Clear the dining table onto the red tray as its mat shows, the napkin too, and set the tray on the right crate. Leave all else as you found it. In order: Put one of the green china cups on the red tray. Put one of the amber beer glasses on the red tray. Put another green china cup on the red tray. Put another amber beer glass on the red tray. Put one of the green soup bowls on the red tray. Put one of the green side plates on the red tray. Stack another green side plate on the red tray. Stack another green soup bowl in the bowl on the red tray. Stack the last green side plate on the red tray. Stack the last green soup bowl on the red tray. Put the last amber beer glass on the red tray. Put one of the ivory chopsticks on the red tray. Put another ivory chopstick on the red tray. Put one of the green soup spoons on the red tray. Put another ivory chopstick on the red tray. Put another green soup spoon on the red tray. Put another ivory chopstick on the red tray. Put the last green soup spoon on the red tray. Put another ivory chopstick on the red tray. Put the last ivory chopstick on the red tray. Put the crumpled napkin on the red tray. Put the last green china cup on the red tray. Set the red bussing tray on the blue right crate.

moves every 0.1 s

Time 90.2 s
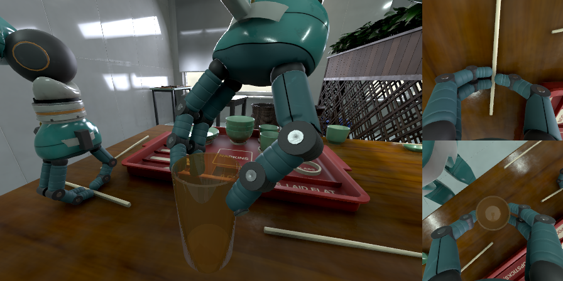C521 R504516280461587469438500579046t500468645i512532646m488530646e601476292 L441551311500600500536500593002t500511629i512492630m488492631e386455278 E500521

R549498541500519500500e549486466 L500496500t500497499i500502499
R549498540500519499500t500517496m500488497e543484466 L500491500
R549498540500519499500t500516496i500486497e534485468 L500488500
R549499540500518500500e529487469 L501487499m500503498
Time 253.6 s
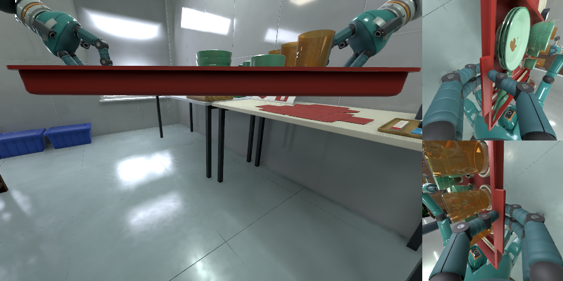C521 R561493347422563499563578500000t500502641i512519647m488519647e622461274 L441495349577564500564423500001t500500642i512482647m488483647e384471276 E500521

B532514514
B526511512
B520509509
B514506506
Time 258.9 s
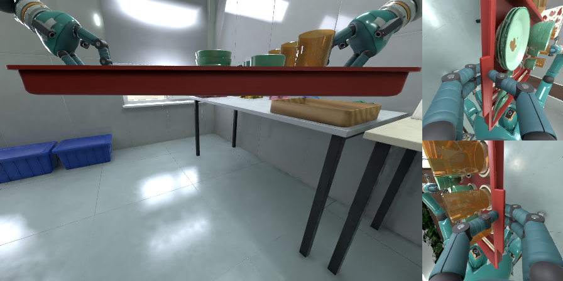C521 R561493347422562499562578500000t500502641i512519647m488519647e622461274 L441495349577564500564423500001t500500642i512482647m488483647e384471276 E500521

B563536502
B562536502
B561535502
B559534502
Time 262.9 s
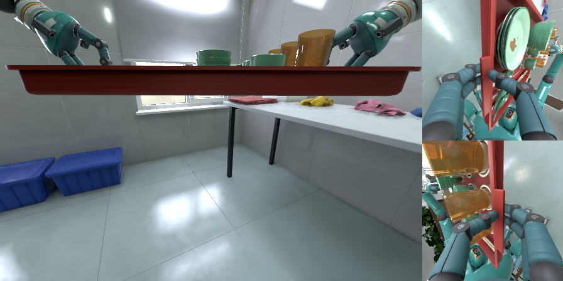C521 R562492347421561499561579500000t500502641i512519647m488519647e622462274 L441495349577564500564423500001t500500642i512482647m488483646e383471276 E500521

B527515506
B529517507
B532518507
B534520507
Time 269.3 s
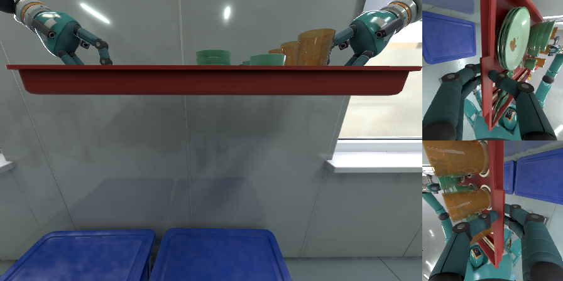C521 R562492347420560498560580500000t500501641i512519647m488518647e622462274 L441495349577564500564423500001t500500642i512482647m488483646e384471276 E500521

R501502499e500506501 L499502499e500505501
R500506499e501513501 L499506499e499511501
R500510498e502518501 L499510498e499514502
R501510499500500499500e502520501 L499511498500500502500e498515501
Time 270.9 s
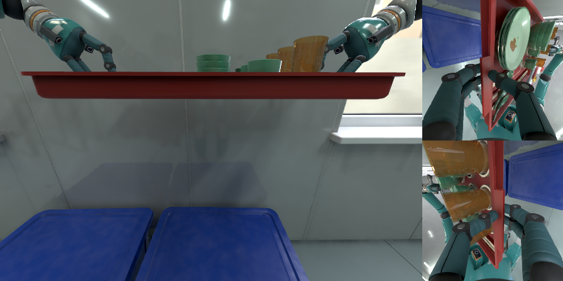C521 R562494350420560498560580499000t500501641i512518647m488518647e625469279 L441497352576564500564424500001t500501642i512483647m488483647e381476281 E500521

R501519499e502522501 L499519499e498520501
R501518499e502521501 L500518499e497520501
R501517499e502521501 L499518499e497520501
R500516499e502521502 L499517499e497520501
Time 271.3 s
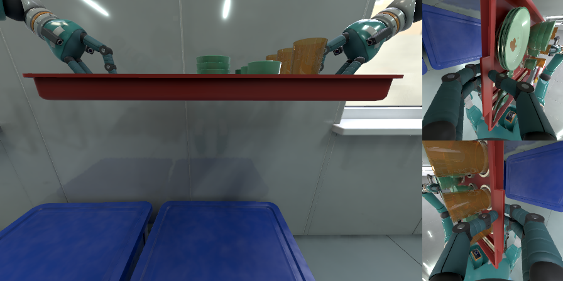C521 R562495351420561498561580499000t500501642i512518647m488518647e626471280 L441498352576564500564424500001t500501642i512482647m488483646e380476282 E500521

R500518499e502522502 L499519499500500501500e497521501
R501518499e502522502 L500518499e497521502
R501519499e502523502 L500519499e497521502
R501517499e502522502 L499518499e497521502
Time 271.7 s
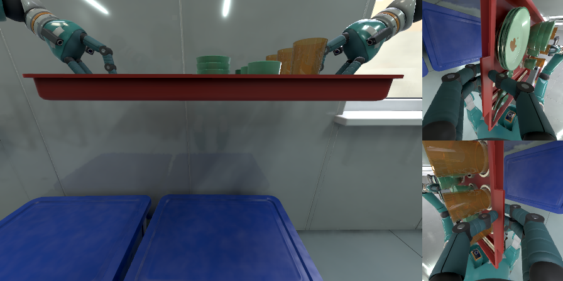C521 R562495351420561498561580499000t500501642i512518647m488518647e627472280 L441498352577564499564423501001t500500642i512483647m488483646e378477282 E500521

R500517499e502520502 L499517500e497520502
R500517500e503520502 L499517500e497520502
R501519499e503522502 L500519499e496522502
R501519499e503524502 L500520499e496523502
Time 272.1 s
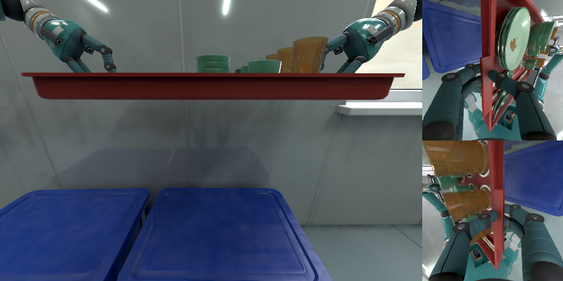C521 R562495350420561498561580499000t500501642i512518647m488518647e628472280 L441497352577564499564423501001t500500642i512483647m488483646e377477282 E500521

R500518499e503523502 L499519499e496522502
R500517499e503522502 L499518499e496522502
R501517499e503522502 L499517499e496522502
R501518499e503523502 L500518499e496522502
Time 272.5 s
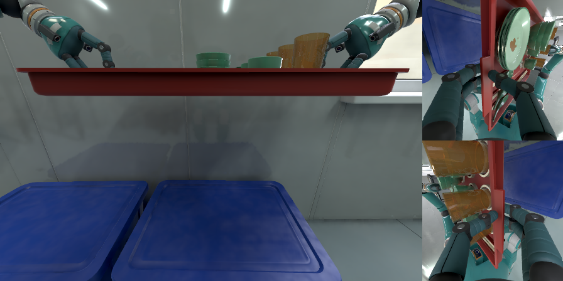C521 R562493350421561498561579499000t500501642i512518647m488518647e630472280 L441496351577564499564423501001t500501642i512483647m488483646e375478282 E500521

R501518499e503522502 L500518499e496522502
R500518499e503522502 L499518499e496522501
R500516499e503521502 L499517499e496521501
R501517498e503521501 L499517499e496521501
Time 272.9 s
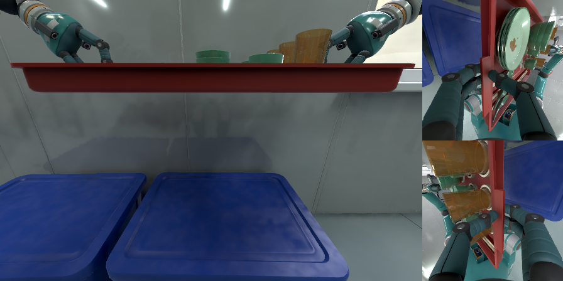C521 R562492348421561498561579499000t500501642i512518647m488518647e631472280 L441495350577564499564423501001t500501642i512483647m488483646e374478282 E500521

R501517499501500500500e503521501 L499517498501500502500e496521501
R501517499e503520501 L499517498e497520500
R501514498e502518501 L499515499e497517501
R501511499e502516502 L500512499501500501500e498515501
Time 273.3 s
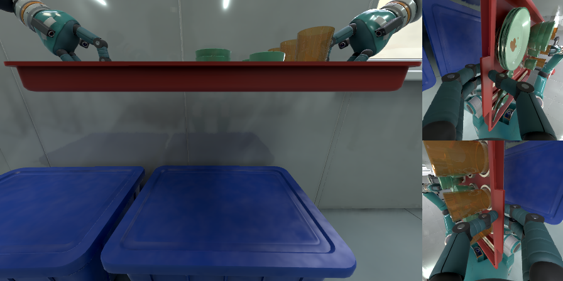C521 R562492347420560498560580500000t500501642i512518647m488518647e633473279 L441494349577564500564423501001t500500642i512483647m488483646e372478281 E500521

R501509499e501513502 L500509499e498513501
R500506498e501510501 L499506499e499511499
R500503498e500507501 L499503498e500506500
Le500502500
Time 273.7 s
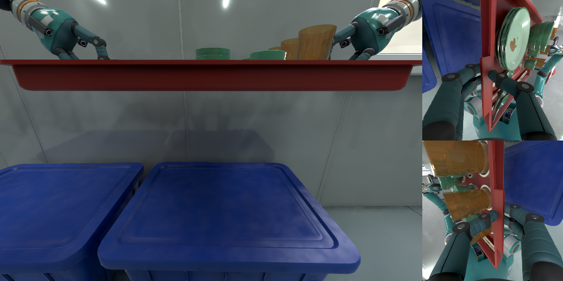C521 R562492346420560498560580500000t500501642i512518647m488518647e633475279 L441494348577564500564423500001t500500642i512483647m488483646e372480281 E500521

L500499499
hold
hold
hold
E500512
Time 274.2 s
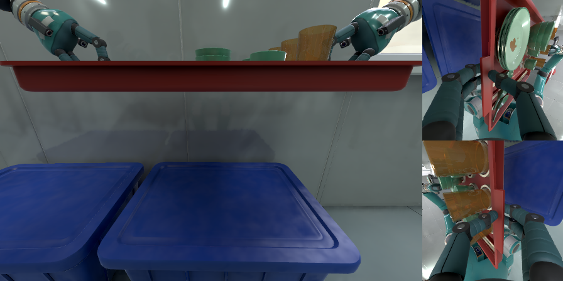C521 R562492346420560498560580500000t500501642i512518647m488518647e633475279 L441494348577564500564423500001t500500642i512482647m488483646e372480281 E500521

hold
hold
hold
hold
hold
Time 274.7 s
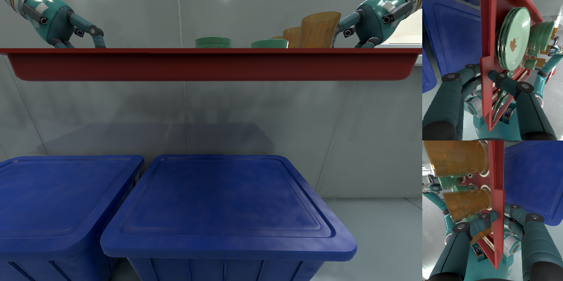C523 R562491346420560498560580500000t500501642i512518647m488518647e633474279 L441493348577564500564423500001t500500642i512482647m488483646e372479281 E500523

R504511501 L503511503501501502500
R508526504501501499500 L507526508
R511537506 L510537511501501502500
R512540505501501499500 L510540511
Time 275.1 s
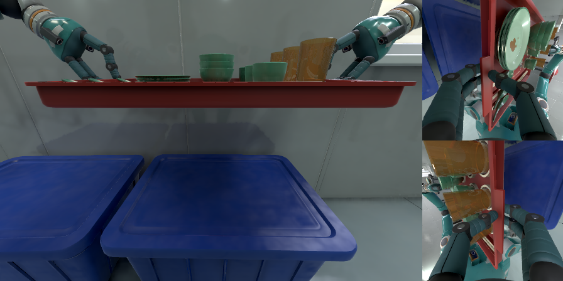C523 R564499348420560500560580500000t500501642i512518647m488518647e633478278 L443502350577564499564423500001t500500642i512482647m488483646e375485283 E500523

R511542504 L509542511502501501500
R510543503501501498500 L508542510
R509542503 L506542508501501502500
R507543503 L505543506
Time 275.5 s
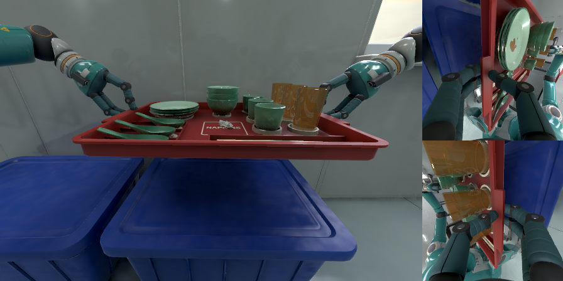C523 R568521351420560502560580500000t500501642i512518647m488518647e632487276 L448524355577564498564423497001t500501642i512483647m488483646e380495286 E500523

R505543502 L502544504
R504543500 L501544502
R503543500 L500543501
R502544499 L499544501
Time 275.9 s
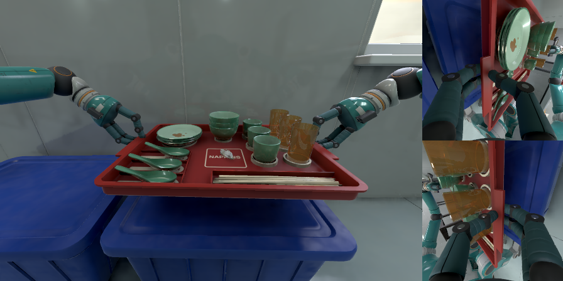C523 R570542352420560502560580499000t500501642i512518647m488518647e628498277 L449545357577564498564423497001t500501642i512483647m488483646e384505286 E500523

R502542499 L498542501
R502538499e490516503 L498539500
R502529499e492511504 L498530500
R502519499e494508503 L498520500
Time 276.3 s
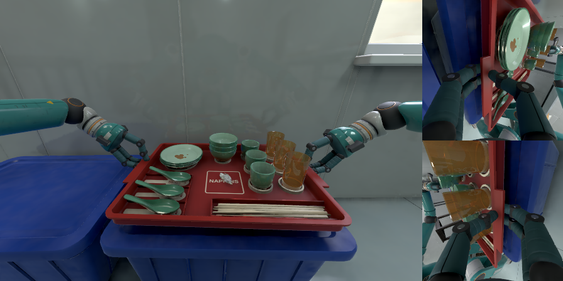C523 R570560352420560502560580499000t500501642i512518647m488518647e623507278 L449563357577564498564423497001t500501642i512483647m488483646e390512286 E500523

R502511500e496504503 L498512500
R502508500e497503503 L498508500
R502504500e499501502 L498505500
R502502499e500500501 L498503500
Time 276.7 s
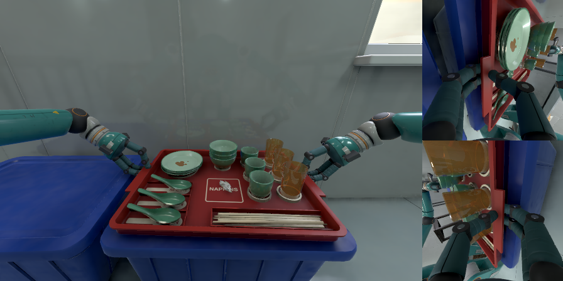C523 R570566352420560502560580499000t500501642i512518647m488518647e621510279 L449569357577564498564423497001t500501642i512483647m488483646e392514286 E500523

Re501498501
R502500499 L499501500
Lt500485492m500530481
hold
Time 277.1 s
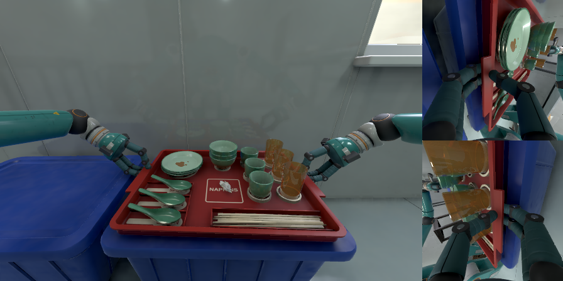C523 R570566352420560502560580500000t500500642i512518647m488517647e621510279 L449569357577564498564423497001t500502642i512484647m488484646e392515286 E500523

R501502500t500511494i500478489m500477488 L500502500500499501500t500488494i500524487m500523487
R501500500t500504498i500492497m500492497 L500500500t500496498i500509496m500508496
R501499500t500499500i500501500m500501500 L500498500t500501500i500499500m500499500
R501498500t500498500i500502500m500502500 L499497500t500502500i500498500m500498500
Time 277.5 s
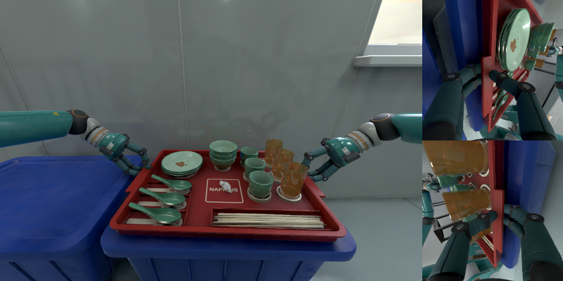C523 R570566352420560502560580499002t500500642i512519647m488519647e621510279 L449569357577563499563423497003t500502642i512482647m488482646e392515286 E500523

R503497499t500496501i500503500m500503500 L497497500t500504501i500497500m500497500
R511498499t500495500i500503499m500503499 L489497501t500505501i500497500m500497500
R519497499t500479503i500511499m500510499 L481496500t500519502i500490499m500489499
R520491497t500479502i500511498m500511498 L479491498t500519502i500490498m500489499
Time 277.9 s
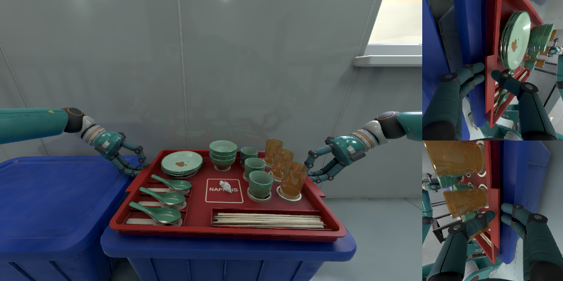C523 R574565352420561502561580500014t500492643i512524647m488524647e622508279 L444568357577564499564423497015t500509643i512477647m488477647e390513286 E500523

R517484494t500483502i500506499m500506499 L482484495t500516502i500493499m500493500
R512471490t500491501i500498500m500499500 L488470491t500508501i500501500m500501500
R508458486i500494501m500494501 L492458486t500504501i500504500m500505500
R506452484e524465482 L494452484m500505500
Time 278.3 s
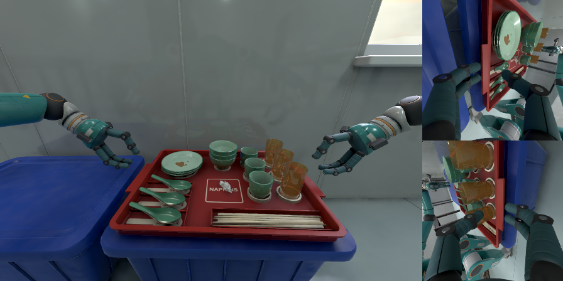C523 R580553348421561502561579500036t500475645i512528646m488528647e629501273 L439555353576564499564424497036t500525645i512472646m488472646e382507281 E500523

R506452485m500497500e521463484 L494452484
R505459487e515470487 L495459487500501499500
R503469490e509480490 L496469490
R501484495e504490495 L498484495
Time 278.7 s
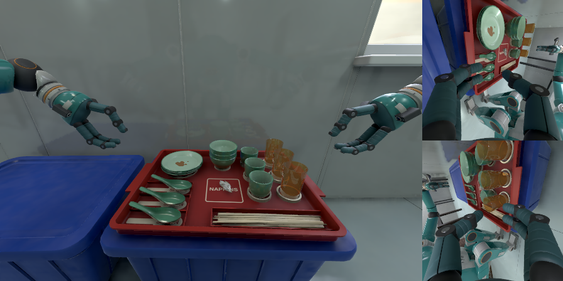C523 R582535342421561502561579500034t500474645i512525647m488525647e636487267 L436537348577564499564423497034t500526645i512474646m488475646e374497276 E500523

L499495498
R500500500 L500500500
hold
hold
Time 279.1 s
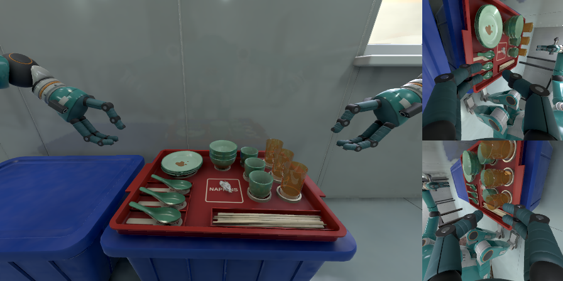C523 R582533341421561502561579500034t500474645i512525647m488525647e636486267 L436536347577564499564423497034t500526645i512474646m488475646e374497275 E500523

hold
R501501500 L500501501
L500501502
hold
hold
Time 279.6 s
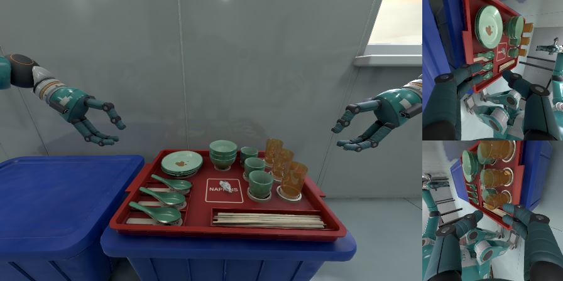C523 R582534341421561502561579500034t500474645i512525647m488525647e636486267 L436536348577564499564423497034t500526645i512474646m488475646e374497276 E500523

hold
hold
hold
hold
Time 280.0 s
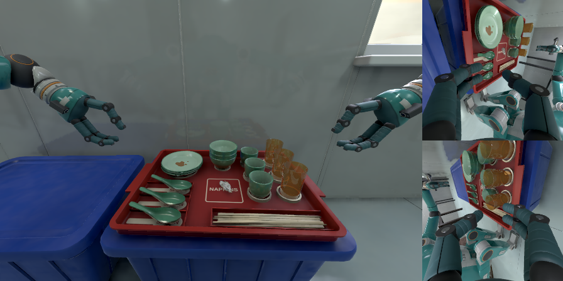C523 R582534341421561502561579500034t500474645i512525647m488525647e636486267 L436536348577564499564423497034t500526645i512474646m488475646e374497276 E500523

hold
hold
hold
hold
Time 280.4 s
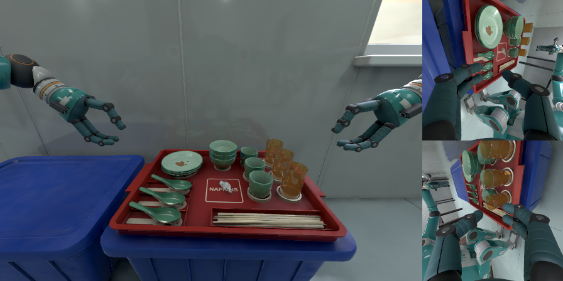C523 R582534341421561502561579500034t500474645i512525647m488525647e636486267 L436536348577564499564423497034t500526645i512474646m488475646e374497276 E500523

done
